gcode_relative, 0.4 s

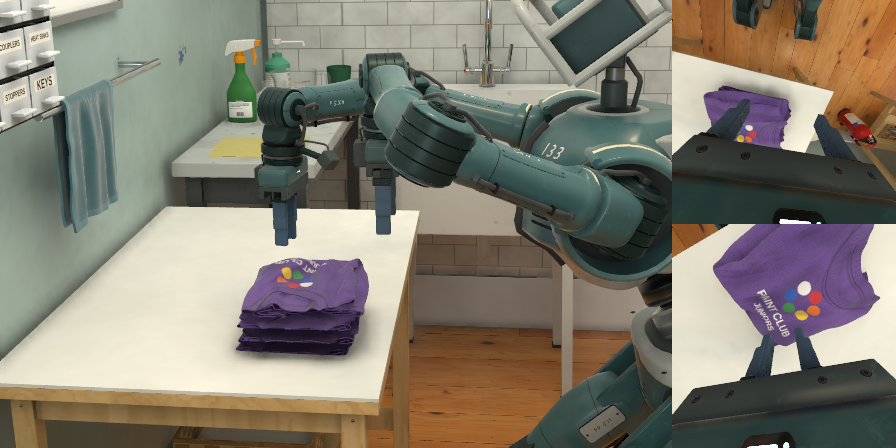R 530 -54 908, 1 0 -100, 20 98 0, 30. L 362 73 976, -1 0 -100, 4 100 0, 90. Base. Camera 303 1526 1406, 9 -95 -29, -100 -8 -2

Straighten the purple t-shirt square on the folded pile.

T1 G91 G1 X-0.5 Y-0.5 Z-2.6
T2 G91 G1 X0.0 Y0.5 Z1.2
